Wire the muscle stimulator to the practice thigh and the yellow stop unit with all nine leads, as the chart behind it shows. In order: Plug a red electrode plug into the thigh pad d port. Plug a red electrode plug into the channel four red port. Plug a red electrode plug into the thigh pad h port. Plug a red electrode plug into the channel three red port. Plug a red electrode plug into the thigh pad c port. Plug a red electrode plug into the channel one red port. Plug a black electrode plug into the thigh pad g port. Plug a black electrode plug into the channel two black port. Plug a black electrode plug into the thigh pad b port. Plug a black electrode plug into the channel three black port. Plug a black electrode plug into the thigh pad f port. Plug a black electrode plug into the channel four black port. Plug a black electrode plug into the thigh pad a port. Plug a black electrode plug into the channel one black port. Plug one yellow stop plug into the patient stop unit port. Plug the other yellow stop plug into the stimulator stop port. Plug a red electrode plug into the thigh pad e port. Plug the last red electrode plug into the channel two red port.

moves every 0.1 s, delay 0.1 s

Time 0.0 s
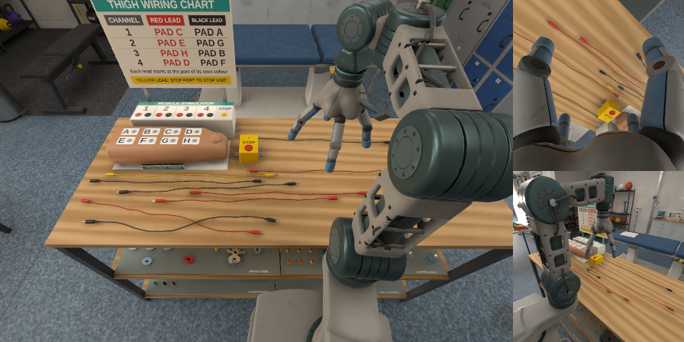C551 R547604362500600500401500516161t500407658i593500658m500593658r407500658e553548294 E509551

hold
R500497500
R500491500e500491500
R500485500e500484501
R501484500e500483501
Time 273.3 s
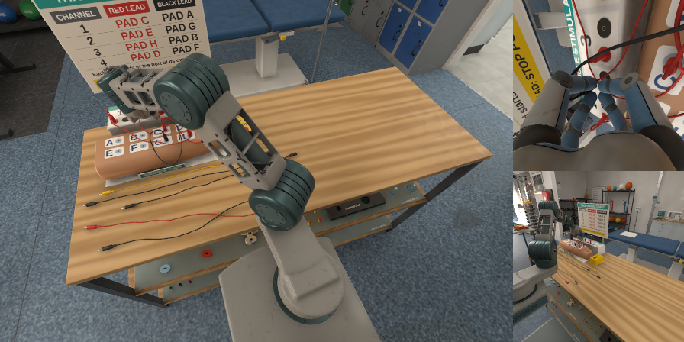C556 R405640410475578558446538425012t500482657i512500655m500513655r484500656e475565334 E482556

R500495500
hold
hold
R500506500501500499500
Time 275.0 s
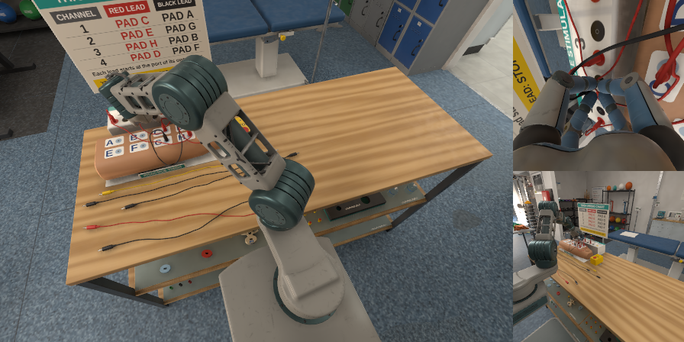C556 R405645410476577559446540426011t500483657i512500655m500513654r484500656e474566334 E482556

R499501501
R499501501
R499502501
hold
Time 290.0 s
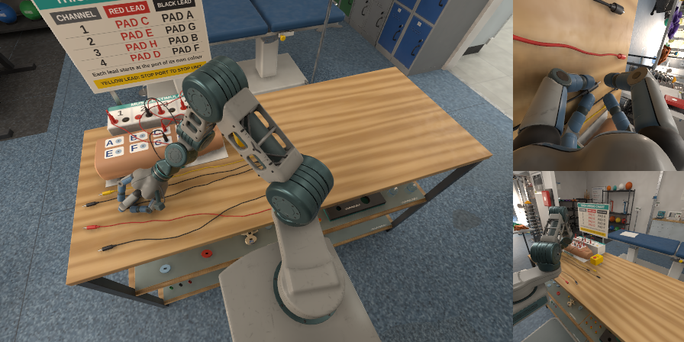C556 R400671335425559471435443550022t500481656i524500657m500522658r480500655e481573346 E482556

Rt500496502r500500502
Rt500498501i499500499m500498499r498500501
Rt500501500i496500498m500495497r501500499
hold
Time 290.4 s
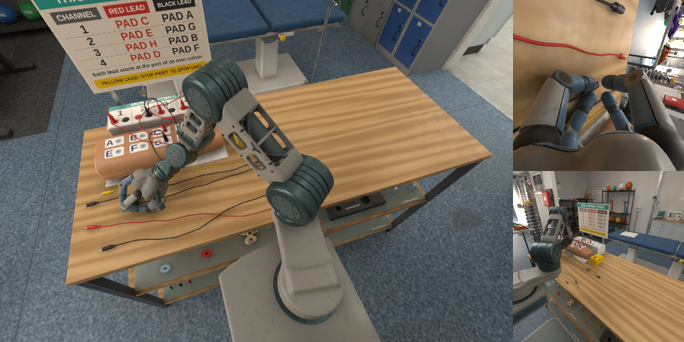C556 R400671335425559471435443550018t500482656i520500657m500519658r482500656e481573346 E482556

hold
hold
R500503499
R500499499i499500499m500499500r502500500
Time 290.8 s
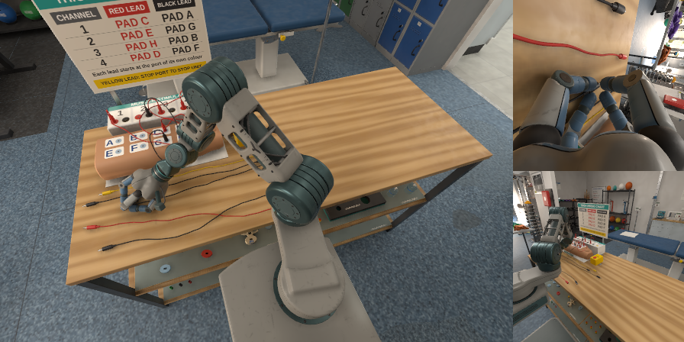C556 R400671335425559471435443550013t500483656i517500656m500515655r482500655e481573346 E482556

R501494499
R501489499t500502499i498500499m500498499r503500499
R500484500t500501499i501500500m500500501r502500499
R500484500i501500501
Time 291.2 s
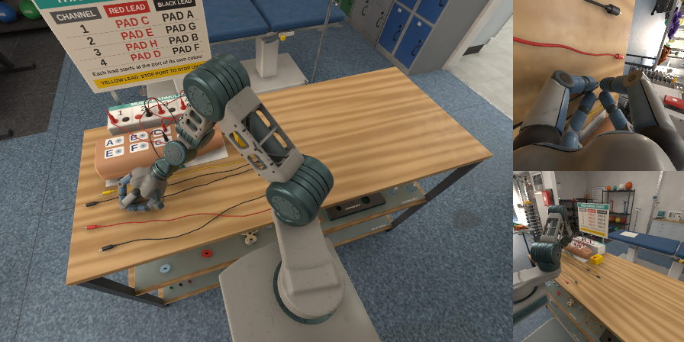C556 R400668334426560471435443550013t500482656i516500655m500514655r481500656e483571345 E482556

R500489500t500501500m500501501
hold
hold
hold
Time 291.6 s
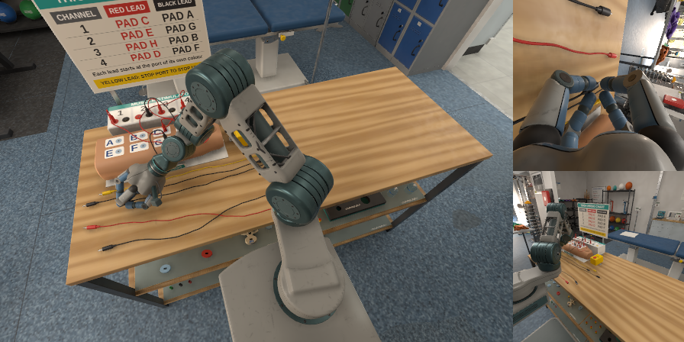C556 R400664334426560470434443550014t500482657i517500656m500515656r481500656e485568343 E482556

R500481500504499501500
R500462499507499501500
R499451493510498501500
R495449486513497500500
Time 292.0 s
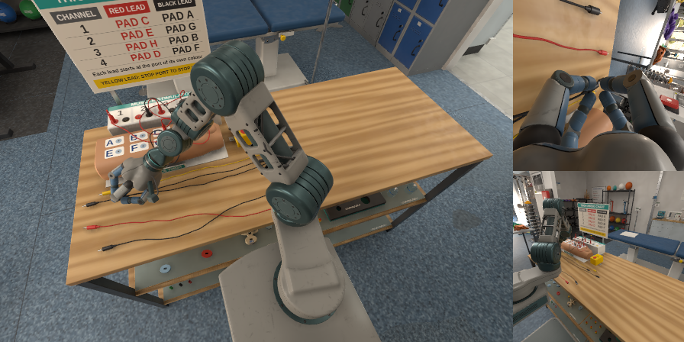C556 R400654334425561474435439545014t500482657i517500656m500515656r481500656e489562339 E482556

R490453475515496497500
R486460465516495494500
R483470457516493492500t500503499i499500499m500499499r503500499
R481479452516493491500i498500499m500498499r504500499
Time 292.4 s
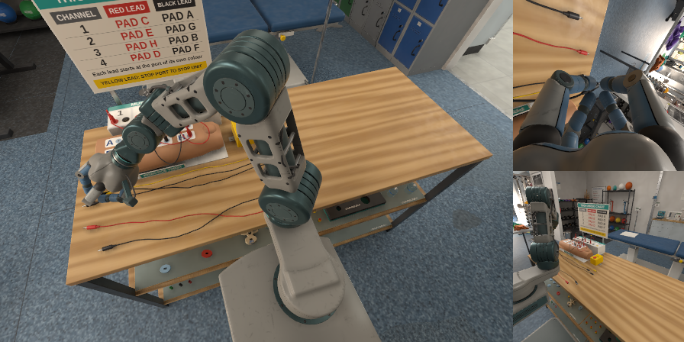C556 R396635323430569483429435526014t500482657i517500656m500515656r481500656e498551322 E482556

R480486449515492490500i497500499m500497499r505500498
R480490450515492489500
R483492459515492490500t500503499
R487493470515491490500
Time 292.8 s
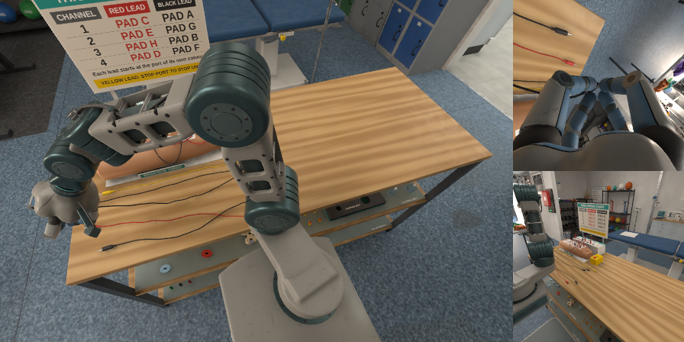C556 R388629302443582492418443503010t500483657i514500655m500512655r482500656e494548310 E482556

R491494484515491491500
R493494496515490492500
R497494509515490492500
R501494519515490493500
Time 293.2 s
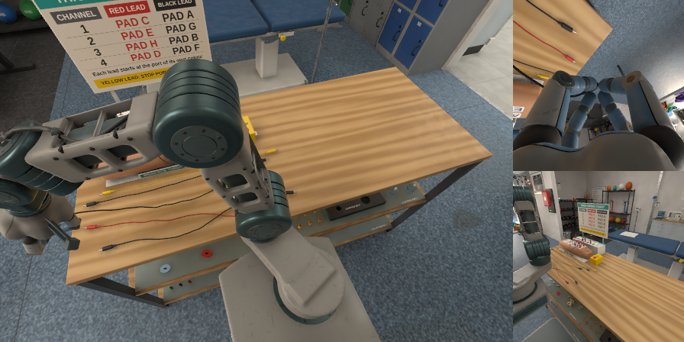C556 R385627298454589503413456479010t500483657i514500655m500512655r482500656e485549302 E482556

R504495528515490493500
R506495537515490493500
R509495544515490494500
R511494550515490494500
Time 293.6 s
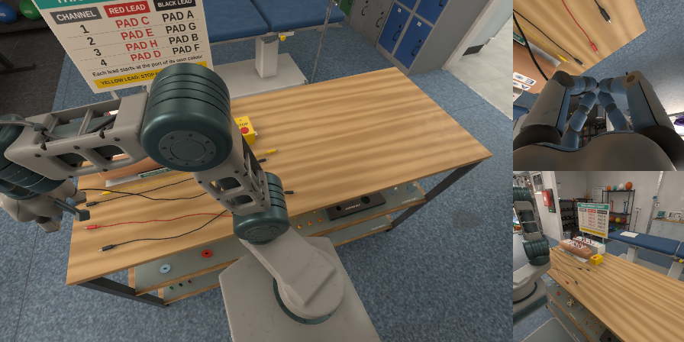C556 R388624314463591518414474455010t500483657i514500655m500512655r482500656e482550302 E482556

R512494553515491494500
R512496553514491494500
R512496554514492495500
R512496555513492495500
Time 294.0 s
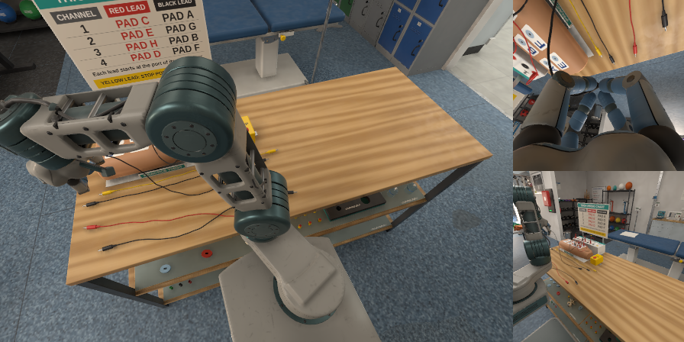C556 R393622334467589530419490442010t500483657i514500655m500512655r482500656e483550305 E482556

R512498554513492494500
R512499554513491493500
R513501554513491492500
R513502554513491492500
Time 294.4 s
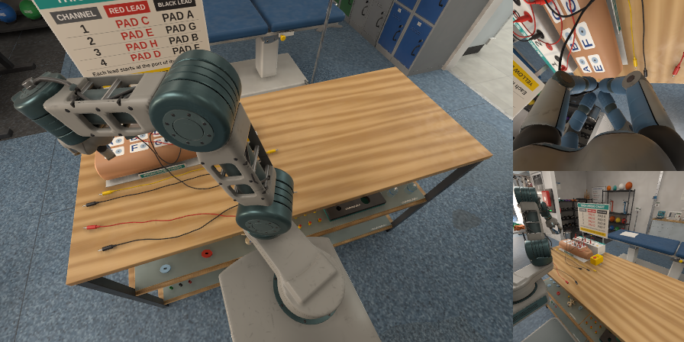C556 R398621358470585543428509431010t500483657i514500655m500512655r482500656e483551310 E482556

R512506552512491491500
R512512550512491489500
R509521540510492489500
R505527526508493490500e486513512
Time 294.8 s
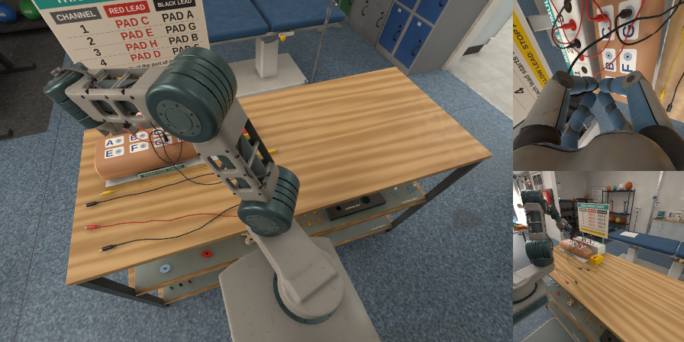C556 R403625381476581553441532426010t500483657i514500655m500512655r482500656e480553316 E482556

R502526512505495492500
R501521503503497494500
R500512499m500501500r504500499
R499504499t500501499i502500501m500502501r503500499
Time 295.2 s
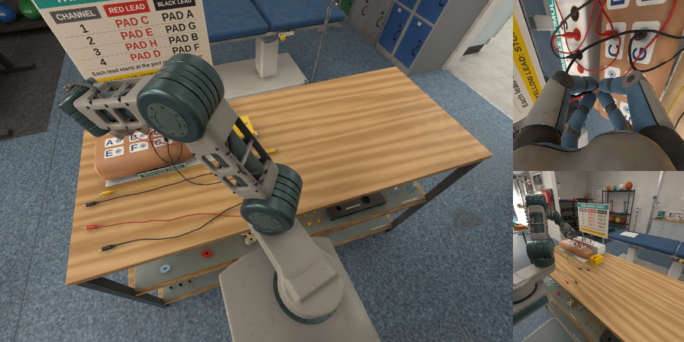C556 R405635386482580557450542424010t500483657i514500655m500512655r482500656e475557319 E482556

hold
Rr503500499
hold
hold
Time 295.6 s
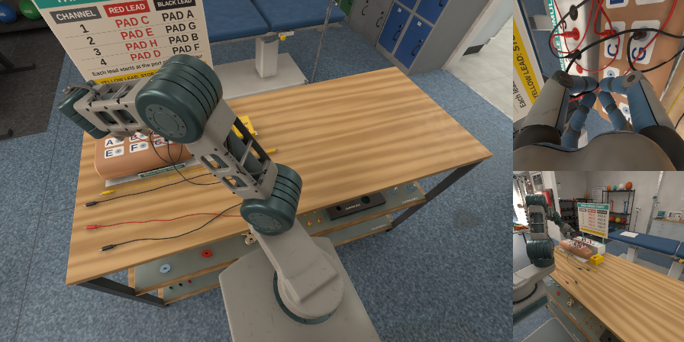C556 R404635386482580557450542425012t500483656i516500655m500513655r481500657e474558319 E482556

R501507500
R502513499
R502516499501500499500
R502515499
